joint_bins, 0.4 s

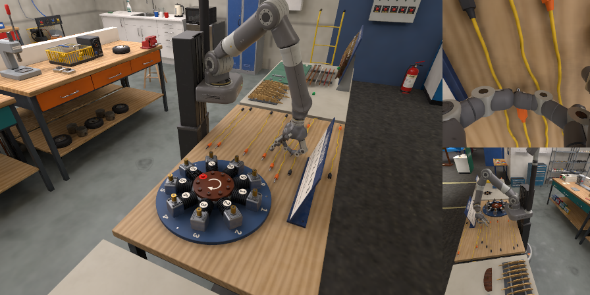R joints 33 45 14 118 -33 25 -156, 478 -154 876, -3 2 -100, -88 48 4, 0, tips 0 -14 156, 30 95 177, 0 5 156, -30 94 176. Torso joints 880. Base. Camera 411 -1305 1644, -21 80 -56, 97 25 0

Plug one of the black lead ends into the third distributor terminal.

128 137 123 126 126 120 130 0 128 129 131 128 152 112 128 131 132 128 152 113 128 128 128 128
